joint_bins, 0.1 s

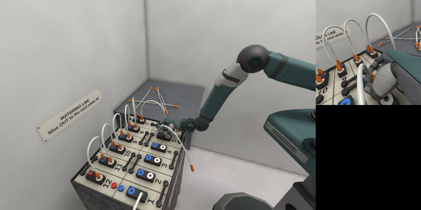R joints -67 67 98 -52 70, 290 631 906, -26 83 -49, 95 31 1, 0, tips 19 40 103, 19 56 105, 6 45 63. Torso joints 744. Base. Camera -320 679 1479, 84 -7 -54, -8 -100 -1

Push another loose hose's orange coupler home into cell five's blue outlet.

128 128 128 128 128 0 128 128 128 128 128 128 128 128 128 128 128 128 128
